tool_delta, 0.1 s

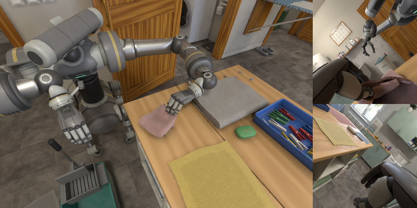R -238 452 270, 13 98 -16, 60 -21 -77, 30, tips 13 18 104, 17 61 106, 3 60 105, -11 61 103, -23 63 92. L 51 487 406, -51 80 -32, 68 60 43, 3, tips 13 -28 106, 18 -44 106, 3 -44 107, -11 -39 102, -23 -40 92. Camera 563, 0 74 67, 100 0 0

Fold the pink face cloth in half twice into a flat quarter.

R500500500500500500499t500501500i500500500r500500500l500500500 L500499500500500500497t501481494i500509497m501507496r500500500l500500500
